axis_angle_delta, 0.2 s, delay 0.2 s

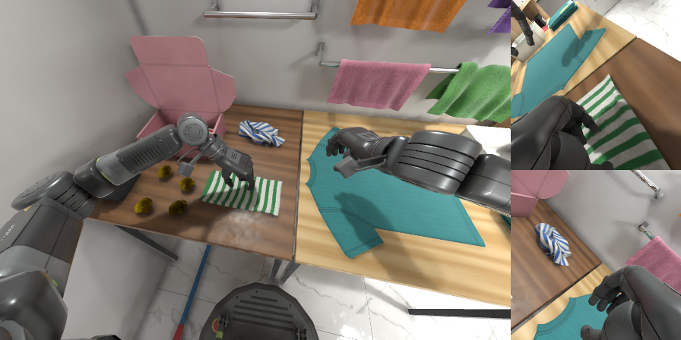R 488 -142 901, 25 8 -97, 93 27 26, 27, tips 15 25 124, 21 68 125, 4 68 125, -12 68 121, -27 70 109. L 450 110 789, 0 1 -100, 6 100 1, 26, tips 15 -18 125, 15 -75 126, 6 -43 74, -10 -41 66, -22 -39 60. Base. Head 8 42. Camera 160 11 1251, 61 10 -79, 14 -99 -2

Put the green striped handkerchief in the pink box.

right gripper: 2.7; thumb: 0.0 0.1 0.0; index: 0.0 0.0 0.0; middle: 0.0 0.0 0.0; ring: 0.0 0.0 0.0; little: -0.1 0.0 0.0
left position: 0.1 -0.2 -1.0; rotation: 0.02 0.11 -0.99 0.5; gripper: 2.6; thumb: 0.0 0.0 0.0; index: 0.0 0.0 0.0; middle: 0.0 0.0 0.0; ring: 0.0 0.0 0.0; little: 0.0 0.0 0.0
base: 0.0 0.0 0.0
